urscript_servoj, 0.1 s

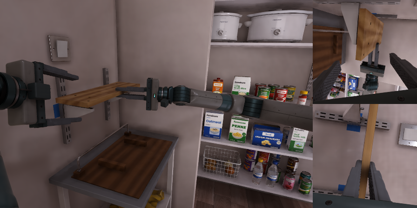R joints 88 2 -77 69 18 -22 -27, 847 253 1076, 69 72 2, -2 -1 100, 16. L joints 87 65 -55 65 134 -75 50, 714 468 1106, 52 -80 -30, 34 -12 93, 110. Torso joints 511. Base. Camera 184 609 1238, 73 -62 -27, -64 -77 3
servoj([1.5298, 0.0435, -1.3515, 1.2123, 0.3087, -0.3790, -0.4694]) # right
rq_move(224) # right
servoj([1.5217, 1.1322, -0.9582, 1.1349, 2.3348, -1.3035, 0.8643]) # left
rq_move(36) # left
set_torso([0.511])
set_base([0.000, 0.000, 0.0000])

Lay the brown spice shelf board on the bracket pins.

servoj([1.5334, 0.0006, -1.3537, 1.1171, 0.3065, -0.3304, -0.4760]) # right
rq_move(255) # right
servoj([1.5220, 1.1309, -0.9571, 1.1334, 2.3372, -1.3072, 0.8622]) # left
set_base([0.000, 0.000, -0.0004])
